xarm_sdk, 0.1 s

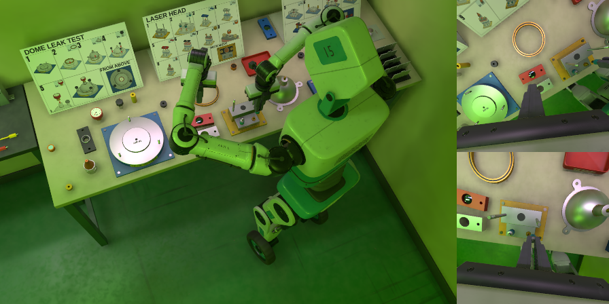R 349 42 966, 0 0 -100, -25 -97 0, 8. L 481 247 1047, 0 0 -100, -63 -77 0, 0. Base. Camera -273 755 2506, 31 -29 -91, -60 -80 5
right.set_servo_cartesian([349.0, 41.7, 966.0, -180.0, -0.1, -14.7])
right.set_gripper_position(54)
left.set_servo_cartesian([481.0, 246.8, 1047.5, 179.9, -0.1, -39.4])
left.set_gripper_position(0)
base.move(0.0, 0.0, 0.0)

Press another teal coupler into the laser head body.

right.set_servo_cartesian([349.0, 41.2, 965.6, -179.9, -0.2, -14.7])
right.set_gripper_position(0)
left.set_servo_cartesian([480.8, 246.8, 1047.1, 179.9, -0.1, -39.4])
left.set_gripper_position(1)
base.move(0.1, 0.0, 0.0)
